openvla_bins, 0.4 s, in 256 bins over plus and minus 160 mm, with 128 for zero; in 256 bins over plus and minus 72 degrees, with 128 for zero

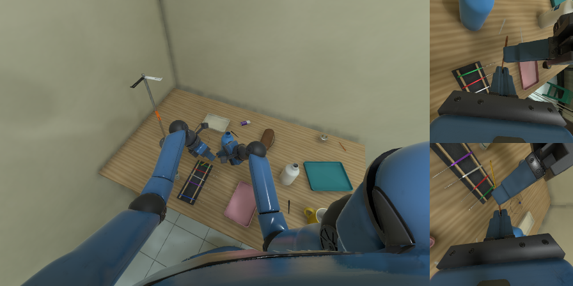R 26 52 873, -57 10 82, -43 -88 -19, 4. L -16 66 865, 55 53 64, 54 36 -76, 3. Base. Camera 1640, 0 -58 -81

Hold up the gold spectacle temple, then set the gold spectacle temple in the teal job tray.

128 128 128 128 128 128 82 128 128 128 128 128 128 1 128 128 128
